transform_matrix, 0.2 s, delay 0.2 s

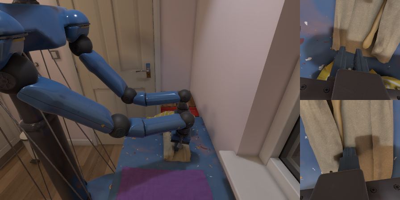R 574 29 838, -17 14 -98, 98 -2 -17, 0. L 610 154 870, -5 -6 -100, -100 -2 6, 19. Base. Camera 494 -612 1504, -7 87 -48, 100 6 -5
right matrix: 0.043 0.985 -0.168 0.574 0.990 -0.018 0.143 0.029 0.138 -0.172 -0.975 0.838; gripper: 0.000
left matrix: 0.018 -0.998 -0.054 0.610 -0.998 -0.015 -0.056 0.154 0.055 0.055 -0.997 0.870; gripper: 0.019
base: 0.000 0.000 0.000

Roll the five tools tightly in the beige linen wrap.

right matrix: 0.043 0.985 -0.167 0.571 0.989 -0.019 0.143 0.029 0.138 -0.172 -0.975 0.839; gripper: 0.004
left matrix: 0.020 -0.999 0.025 0.617 -1.000 -0.020 0.003 0.159 -0.002 -0.025 -1.000 0.862; gripper: 0.022
